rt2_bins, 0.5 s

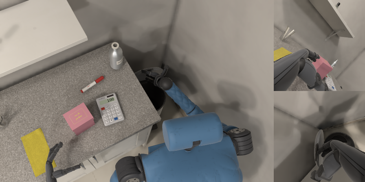R 717 -9 633, 72 62 -32, 7 -52 -85, 59, tips 17 8 124, 27 83 125, 6 85 125, -16 85 121. L 269 482 976, 45 -89 -11, -89 -44 -12, 96, tips 17 13 122, 29 -106 123, 6 -107 125, -18 -107 121. Camera 26 297 2154, 36 -13 -92, -26 -96 4

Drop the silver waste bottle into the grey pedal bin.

0 174 131 132 124 127 128 96 128 128 128 128 129 128 128 128 128 128 128 128 128 128 128 128 128 128 0 128 128 128 128 128 128 128 128 128 128 128 128
